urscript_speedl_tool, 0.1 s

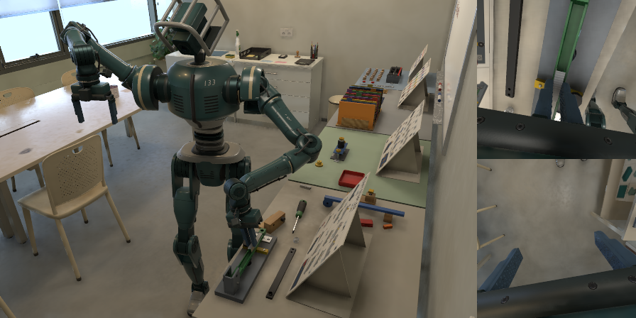R -479 442 1160, 0 100 0, 98 0 -19, 110. L 15 851 1013, 23 97 -12, -88 26 40, 12. Base. Camera 925, -2 46 89, 100 3 0

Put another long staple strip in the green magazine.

speedl(in_tool([0.000, 0.000, 0.000, 0.00, 0.00, 0.00]), a=5) # right
rq_move(0) # right
speedl(in_tool([-0.002, 0.002, 0.008, -0.27, -0.01, 0.00]), a=5) # left
rq_move(238) # left
set_base([0.000, 0.000, 0.00])
